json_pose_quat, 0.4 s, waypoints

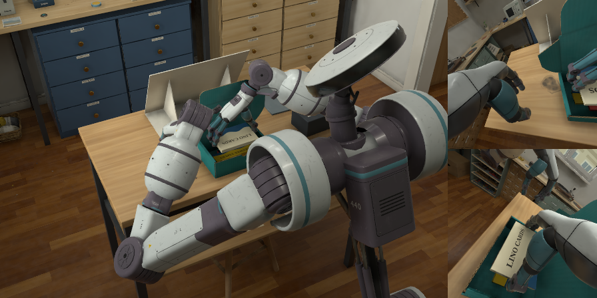R 641 33 963, 0 1 -100, 0 100 1, 119, tips 22 -25 145, 30 140 148, 6 140 149. L 595 255 1005, 4 -8 -100, -91 -41 0, 52, tips 21 -22 153, 30 -94 154, 6 -94 154. Base. Camera -710 718 2101, 71 -34 -62, -45 -89 -2
{"right": {"position": [0.641, 0.033, 0.963], "rotation": [0.002, -0.002, -1.000, -0.003], "gripper": 0.119, "thumb": [0.022, -0.025, 0.145], "index": [0.030, 0.140, 0.148], "middle": [0.006, 0.140, 0.149]}, "left": {"position": [0.595, 0.255, 1.005], "rotation": [0.024, 0.838, -0.544, 0.039], "gripper": 0.052, "thumb": [0.021, -0.022, 0.153], "index": [0.030, -0.094, 0.154], "middle": [0.006, -0.094, 0.154]}, "base": [0.000, 0.000, 0.000]}

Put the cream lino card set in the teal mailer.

{"right": {"position": [0.641, 0.033, 0.913], "thumb": [0.022, -0.005, 0.151], "index": [0.029, 0.125, 0.153], "middle": [0.006, 0.130, 0.151]}, "left": {"position": [0.595, 0.254, 1.005], "index": [0.030, -0.095, 0.154]}}
